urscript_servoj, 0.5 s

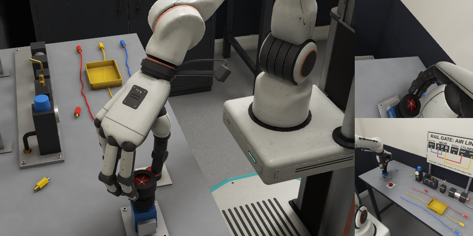R joints -31 -2 114 -5 37 -15, 521 311 130, -1 1 -100, 83 55 0, 59, tips 21 26 177, 34 106 178, 9 106 178, -14 57 93, -30 55 84. Torso joints 361. Camera 677 1017 786, -25 -77 -59, -95 30 0
servoj([-0.5352, -0.0344, 1.9835, -0.0862, 0.6385, -0.2608])
rq_move(145)
set_thumb([0.021, 0.026, 0.177])
set_index([0.034, 0.106, 0.178])
set_middle([0.009, 0.106, 0.178])
set_ring([-0.014, 0.057, 0.093])
set_little([-0.030, 0.055, 0.084])
set_torso([0.361])

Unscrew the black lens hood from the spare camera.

servoj([-0.6882, -0.0205, 1.9704, -0.7376, 0.8017, 0.6901])
rq_move(144)
